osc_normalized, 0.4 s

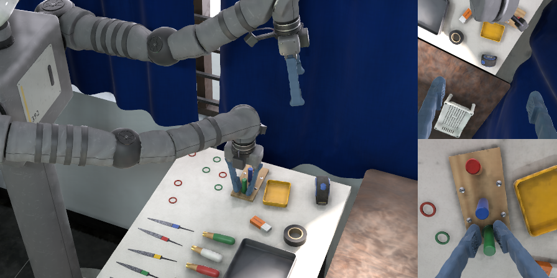R 608 128 25, 1 0 -100, 99 -12 1, 20. L 730 176 382, 20 -3 -98, -19 98 -7, 124. Camera 951 -1208 1458, -23 70 -67, 96 29 -2

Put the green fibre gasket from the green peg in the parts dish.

[0.019, 0.000, 0.000, -0.002, 0.003, -0.001, 0.67, 0.000, 0.001, 0.000, 0.000, 0.000, 0.000, -1.00]
